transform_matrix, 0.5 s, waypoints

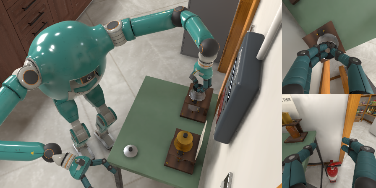R 645 -196 121, 83 49 -28, 51 -86 -1, 66, tips 0 -42 146, 12 41 146, -12 41 147. L 557 360 175, 0 0 -100, -100 -2 0, 6, tips 0 12 144, 12 -12 146, -12 -11 146. Base. Camera 1004 -320 1098, -49 38 -78, 61 79 0
right matrix: 0.244 0.507 0.827 0.645 0.133 -0.862 0.489 -0.196 0.961 -0.009 -0.278 0.121; gripper: 0.066; thumb: 0.000 -0.042 0.146; index: 0.012 0.041 0.146; middle: -0.012 0.041 0.147
left matrix: 0.018 -1.000 -0.002 0.557 -1.000 -0.018 -0.002 0.360 0.002 0.002 -1.000 0.175; gripper: 0.006; thumb: 0.000 0.012 0.144; index: 0.012 -0.012 0.146; middle: -0.012 -0.011 0.146
base: 0.000 0.000 0.000

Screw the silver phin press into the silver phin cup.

right matrix: 0.244 0.507 0.827 0.646 0.133 -0.862 0.489 -0.196 0.960 -0.009 -0.278 0.121; gripper: 0.067; index: 0.012 0.041 0.147
left matrix: 0.409 -0.913 -0.001 0.557 -0.913 -0.409 0.002 0.359 -0.002 0.000 -1.000 0.178; gripper: 0.010; thumb: 0.000 0.015 0.145; index: 0.012 -0.013 0.146; middle: -0.012 -0.012 0.147
